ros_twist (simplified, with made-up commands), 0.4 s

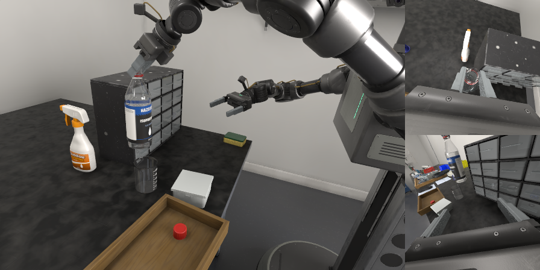R 575 -32 188, 61 75 -25, 78 -63 0, 110. L 746 290 359, 68 0 -73, -1 -100 0, 29. Camera 355 843 483, 28 -86 -42, -93 -35 8

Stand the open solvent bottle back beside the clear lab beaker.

right_twist: {linear: {x: 0.000, y: 0.000, z: 0.000}, angular: {x: 0.00, y: 0.00, z: 0.00}}
right_gripper: {position: 0.110}
left_twist: {linear: {x: 0.100, y: 0.128, z: -0.060}, angular: {x: -0.01, y: -0.01, z: 0.14}}
left_gripper: {position: 0.024}
